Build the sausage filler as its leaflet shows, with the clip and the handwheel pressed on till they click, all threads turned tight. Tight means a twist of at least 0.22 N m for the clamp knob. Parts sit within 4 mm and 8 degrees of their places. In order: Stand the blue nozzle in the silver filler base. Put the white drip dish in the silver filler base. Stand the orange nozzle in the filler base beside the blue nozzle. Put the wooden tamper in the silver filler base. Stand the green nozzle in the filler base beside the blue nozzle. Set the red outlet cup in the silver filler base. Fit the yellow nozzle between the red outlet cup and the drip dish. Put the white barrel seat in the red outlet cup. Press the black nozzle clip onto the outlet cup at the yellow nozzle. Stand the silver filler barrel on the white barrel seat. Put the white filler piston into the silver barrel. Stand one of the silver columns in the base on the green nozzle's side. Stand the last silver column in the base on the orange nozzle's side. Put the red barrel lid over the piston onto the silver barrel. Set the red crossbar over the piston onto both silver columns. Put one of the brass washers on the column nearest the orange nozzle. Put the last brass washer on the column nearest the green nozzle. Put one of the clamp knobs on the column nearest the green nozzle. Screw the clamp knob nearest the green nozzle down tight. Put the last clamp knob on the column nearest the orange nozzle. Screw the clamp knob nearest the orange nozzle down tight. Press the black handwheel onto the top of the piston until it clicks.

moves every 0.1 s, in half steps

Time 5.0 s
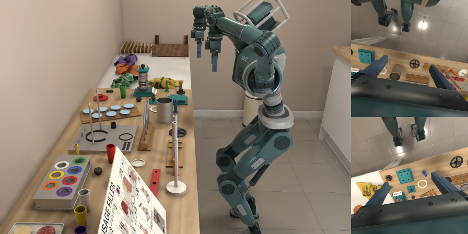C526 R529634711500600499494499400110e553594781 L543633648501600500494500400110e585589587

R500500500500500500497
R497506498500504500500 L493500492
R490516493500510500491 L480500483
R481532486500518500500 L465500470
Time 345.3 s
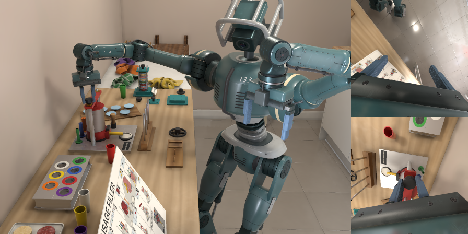C526 R405654595500600499405500468030e455614650 L558617460500600500567500426110e627580482

R503500502501580498500e502494501
R503500502501600498500
R503500502503600500500
R503500502503584500500
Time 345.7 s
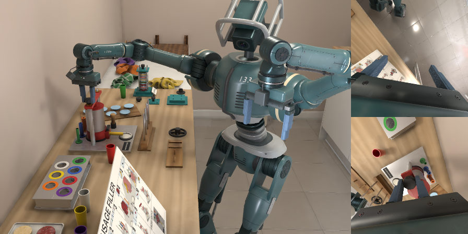C526 R405654595500600499406501535030e455613650 L557617460500600500567500426110e627580482

R504500501501564498500
R504500501501556498500
R506500502503554500500
R506500502501552498500e502492501
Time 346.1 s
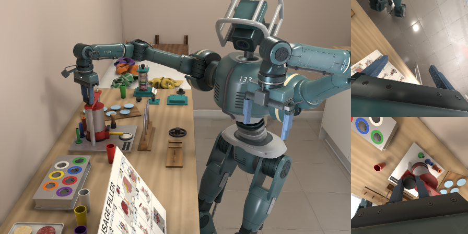C526 R405654595500600499428501569030e455613650 L557617460500600500567500426110e627580482

R506500502501554498500
R506500502501554498500
R506500502501552498500
R506500502501554498500
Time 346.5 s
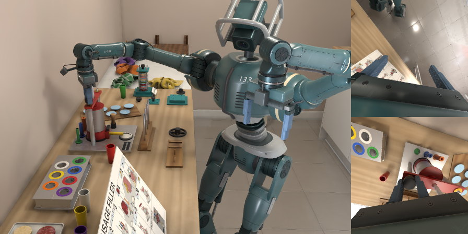C526 R405654595500600499459501591030e455612650 L557617460500600500567500426110e627580482

R506500502501554498500
R506500502501552498500
R506500502501554498500
R507500500502554497500
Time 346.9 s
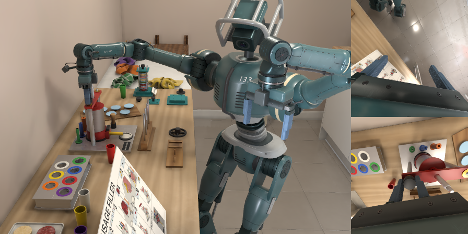C526 R405654595500600499497501600030e455613650 L557617460500600500567500426110e627580482

R507500500502552497500
R507500500501552498500
R507500500502554497500
R506500499502554497500e501492496
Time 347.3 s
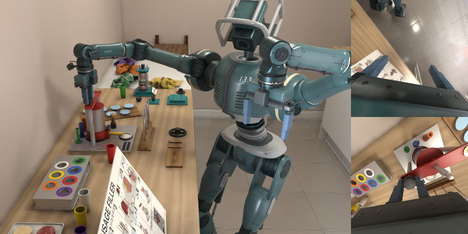C526 R405654595500600499534501594030e455613650 L557617460500600500567500426110e627580482

R506500499502552497500
R506500499502540497500
R501500498500492500500
hold
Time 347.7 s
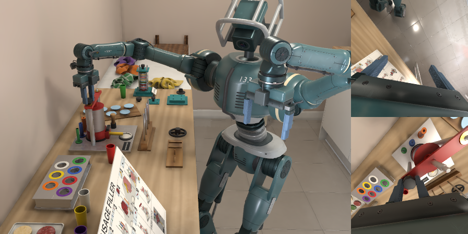C526 R405654595500600499545501589031e455612650 L558617460500600500567500426110e627580482

hold
hold
hold
R501500498500498500512
hold
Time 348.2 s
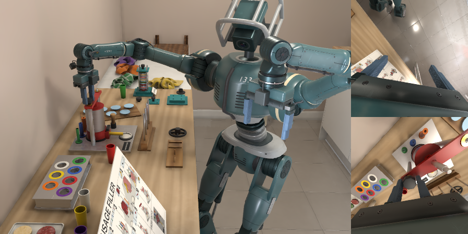C526 R405654595500600499544501590039e455612650 L558617460500600500567500426110e627580482

R500500500
hold
R499496502
R500482500
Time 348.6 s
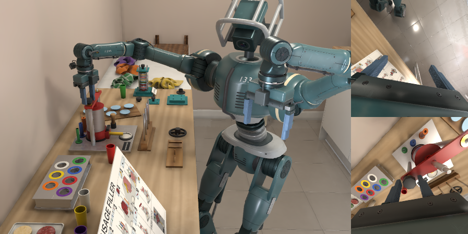C526 R405654595500600499544501590043e455612650 L558617460500600500567500426110e627580482

R504466498500498500500
R518446493500492500500
R537434487500486500500
R561438478500476500500
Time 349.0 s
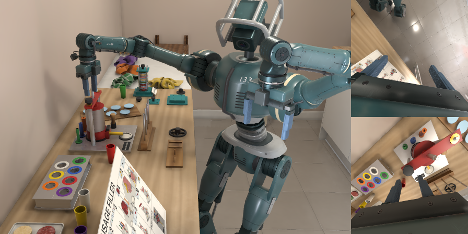C526 R410642593500600499537501593043e456609650 L558617460500600500567500426110e627580482

R581454470500468500500
R592466468503466500500
R594470467501466498500e506484505
R591472467501466498500e506482499
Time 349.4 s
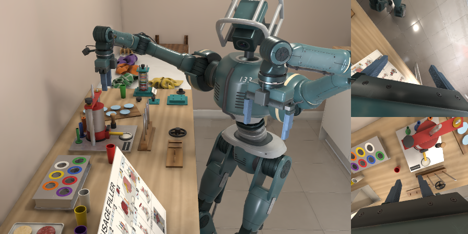C526 R430634586500600499512501599043e457606651 L558617460500600500567500426110e627580482

R581476470500468500500e504484495
R561482478500476500500
R541488485500484497500
R518494493
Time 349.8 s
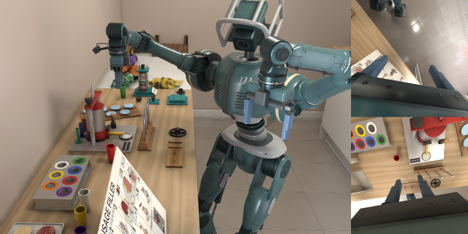C526 R442631582500600500496500600043e457604650 L558617460500600500567500426110e627580482

hold
R500500500500500500500
hold
R497500500
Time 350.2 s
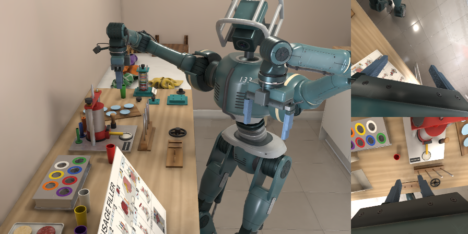C526 R442631581500600500496500600043e457603650 L558617460500600500567500426110e627580482

R490502507500494500500
R481502516500488500500
R466504527500480500500
R453504537500472500503
